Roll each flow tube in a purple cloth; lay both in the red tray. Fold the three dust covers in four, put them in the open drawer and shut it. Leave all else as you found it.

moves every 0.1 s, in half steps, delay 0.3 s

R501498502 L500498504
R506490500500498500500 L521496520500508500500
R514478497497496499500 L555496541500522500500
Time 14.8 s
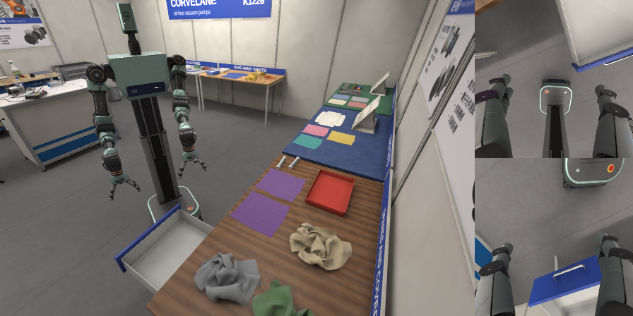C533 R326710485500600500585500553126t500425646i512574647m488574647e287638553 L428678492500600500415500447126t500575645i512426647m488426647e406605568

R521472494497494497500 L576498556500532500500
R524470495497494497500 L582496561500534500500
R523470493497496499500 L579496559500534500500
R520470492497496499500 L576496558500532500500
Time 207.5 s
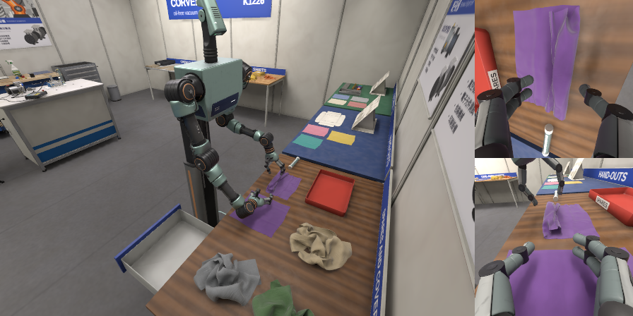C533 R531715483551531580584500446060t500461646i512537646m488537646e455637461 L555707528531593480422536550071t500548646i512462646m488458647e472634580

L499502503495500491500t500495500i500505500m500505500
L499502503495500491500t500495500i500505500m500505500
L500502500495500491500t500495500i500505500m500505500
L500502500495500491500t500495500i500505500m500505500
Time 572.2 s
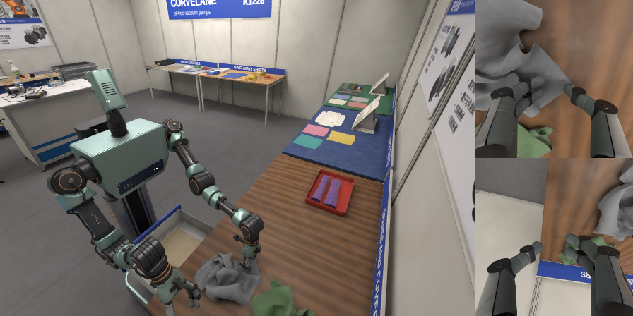C533 R454685323542587473534513593036t500473646i512526647m488526647e377683373 L506721383500600500555500583030t500524646i512477647m488476647e451656441

L497506503
L497502503500502500500
hold
hold
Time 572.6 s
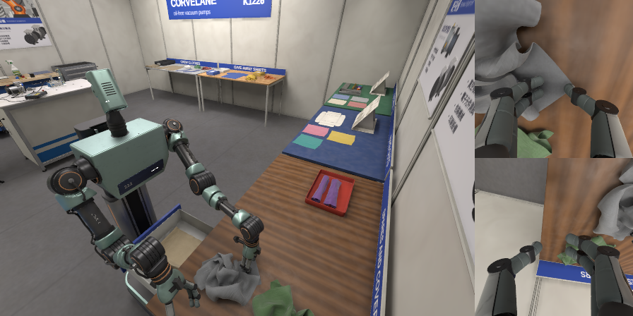C533 R454685323542587473534513593036t500473646i512526647m488526647e377683373 L506723383500600500555500583031t500525645i512477647m488476647e452655441

L497502503t500496500i500504500m500504500
L496502501t500495500m500505500
L496502500498500501500t500495500i500504500
L496502500t500495500i500504500m500505500
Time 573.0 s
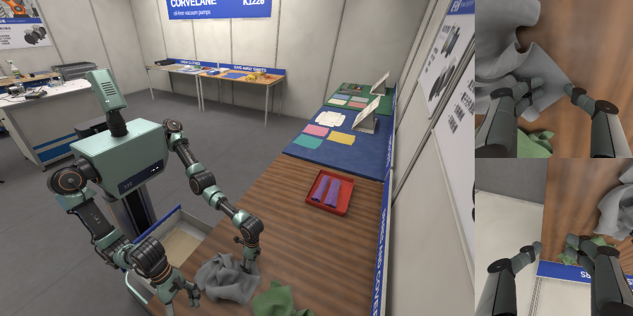C533 R454685323542587473534513593036t500473646i512526647m488526647e377683373 L506723383500600500556500583030t500525645i512477646m488477647e452655441

L496502501t500495500i500504500m500504500
L494502500t500495500i500504500m500504500
L494502500t500495500i500504500m500504500
L493502498499500503500t500495500i500504500m500504500
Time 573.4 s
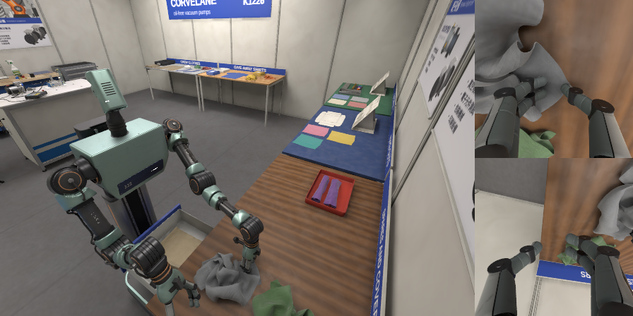C533 R454685323542587473534513593036t500473646i512526647m488526647e377683373 L505723382500600499556501583020t500519645i512482646m488482646e452655441

L493502498t500495500i500504500m500504500
L493502498t500495500i500504500m500504500
L493502498498500501500t500495500i500504500m500504500
L493504498t500495500i500504500m500504500
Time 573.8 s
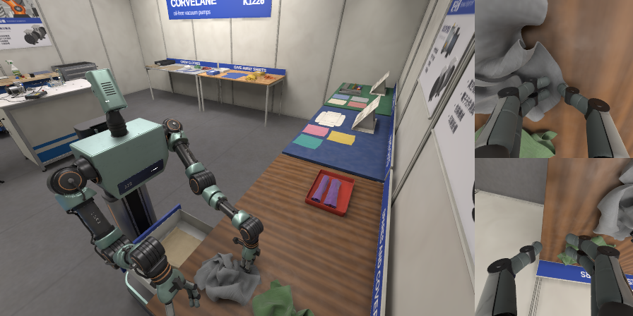C533 R454685323542587473534513593036t500473646i512526647m488526647e377683373 L505723381499600499556502583010t500513646i512486646m488487646e452654441

Lt500495500i500504500m500504500
Lt500495500i500504500m500505500
Lt500494500i500505500m500505500
Lt500498499i500506499m500506499
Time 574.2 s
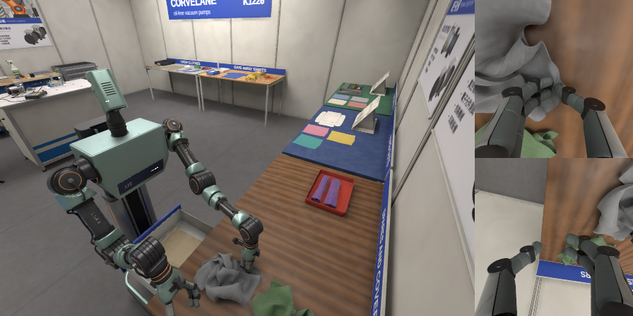C533 R454685323542587473534513593036t500473646i512526647m488526647e377683373 L505723381499600498556502583001t500509646i512491646m488491646e452654440

Li500507499m500507499
Li500508499m500503499
hold
Lt500487495i500509496m500509496
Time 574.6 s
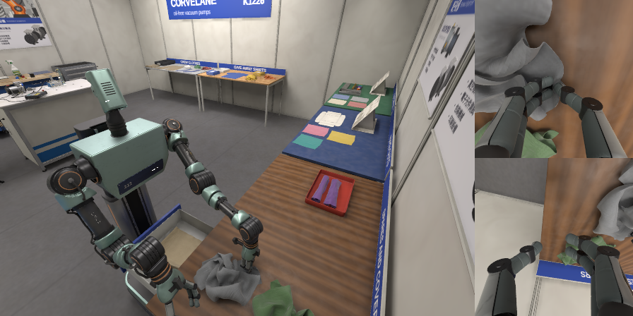C533 R454685323542587473534513593036t500473646i512526647m488526647e377683373 L504723380499600498556502583000t500509647i512492648m488492648e452654440

Lt500477489i500515492m500517492
Lt500470482i500521488m500523488
R501492502 L497500503
R500484500e502484499 L495492504i500521488e504482500
R498474501e500472500 L497478503e504468500
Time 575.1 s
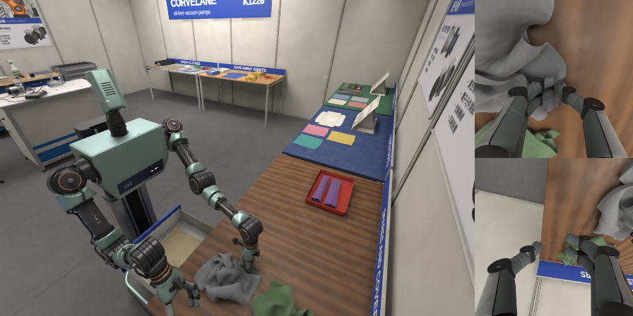C533 R454685323542587473534513593036t500473646i512526647m488526647e377683373 L504723380499600498556502583000t500510647i512494648m488492648e452654440

R497464503e498464501 L497462503e504458500
R497458503e502460499 L495454504e504456499
R499448503e506454498 L497448503e502454499
R499446503e507454495 L497446503e502456499
